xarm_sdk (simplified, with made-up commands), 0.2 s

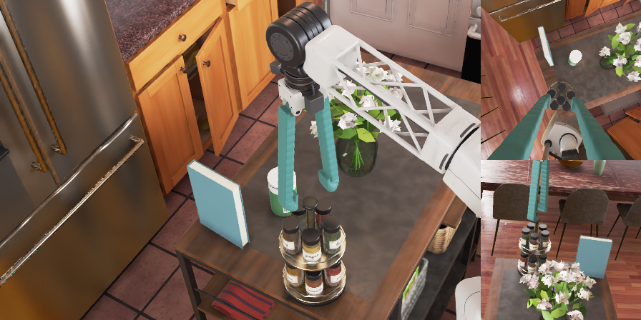R 560 358 351, 1 0 -100, 35 -94 0, 76. Camera -420 527 1450, 71 -2 -70, -14 -98 -11
arm.set_servo_cartesian([559.8, 358.0, 350.6, 180.0, -0.4, 20.6])
arm.set_gripper_position(339)

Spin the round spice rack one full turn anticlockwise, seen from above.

arm.set_servo_cartesian([559.8, 358.2, 381.5, 180.0, -0.4, 20.6])
arm.set_gripper_position(491)
